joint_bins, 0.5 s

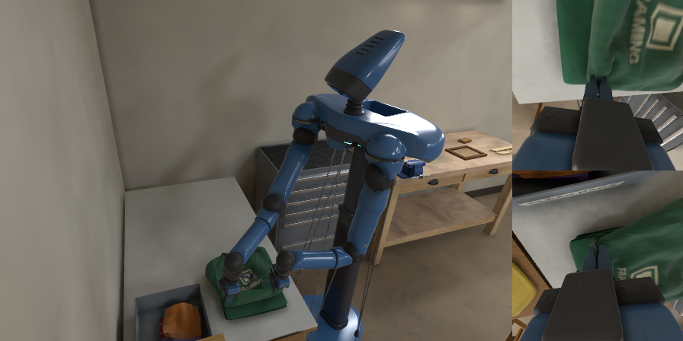R joints -27 47 34 -8 -83 41, 619 28 87, 4 -14 -99, -22 -97 13, 7. L joints -12 0 105 18 -105 4, 410 78 86, -7 -29 -95, -21 -93 30, 8. Torso joints 773. Base. Camera 1046 877 1206, -47 -74 -48, -85 52 3

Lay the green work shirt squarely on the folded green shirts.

125 131 119 119 132 134 13 131 128 125 133 131 125 13 128 128 128 128
